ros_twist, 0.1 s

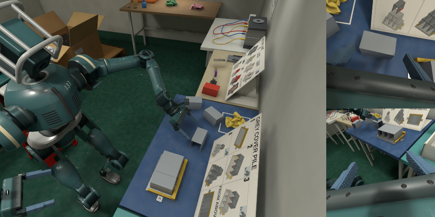R 328 -252 201, 49 80 -35, 86 -52 1, 110. L 606 297 92, 73 6 -68, 8 -100 0, 110. Base. Camera 824 -278 826, -39 60 -70, 86 52 -4

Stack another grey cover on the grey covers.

right_twist: {linear: {x: 0.000, y: 0.000, z: 0.000}, angular: {x: 0.00, y: 0.00, z: 0.00}}
right_gripper: {position: 0.110}
left_twist: {linear: {x: 0.001, y: 0.005, z: -0.001}, angular: {x: 0.03, y: 0.01, z: -0.01}}
left_gripper: {position: 0.110}
cmd_vel: {linear: {x: 0.000, y: 0.000}, angular: {z: 0.00}}
